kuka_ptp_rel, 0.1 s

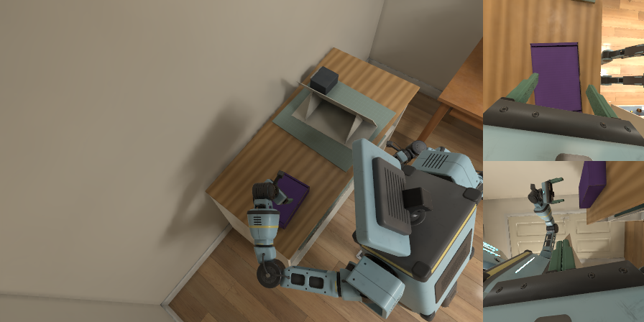R joints -19 32 26 139 127 -61 2, 265 -216 173, 34 94 2, 17 -4 -98, 0. L joints 100 37 -67 91 99 -87 -47, 527 130 186, -7 -44 -90, -99 16 0, 93. Torso joints 438. Base. Camera 172 479 1562, 39 -23 -89, -73 -66 -16

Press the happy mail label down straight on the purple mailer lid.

R: PTP_REL {A1 5.79, A2 2.38, A3 -6.08, A4 -0.94, A5 -2.96, A6 2.79, A7 2.95}
L: PTP_REL {A1 -0.26, A2 0.82, A3 -0.13, A4 1.13, A5 -0.51, A6 0.22, A7 1.58}
L: GRIP(59.7)
